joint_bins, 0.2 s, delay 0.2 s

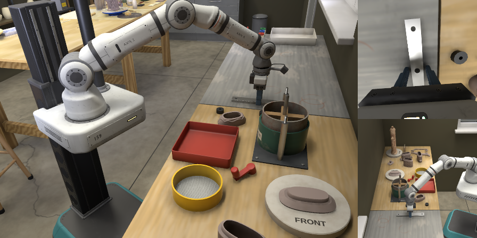R joints -56 62 61 0 57 33, 457 579 16, 0 0 -100, 39 -92 0, 44. Torso joints 481. Base. Camera 960 -452 594, -60 62 -51, 75 66 -6

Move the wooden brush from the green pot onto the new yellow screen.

128 124 128 128 132 128 102 128 128 128 128
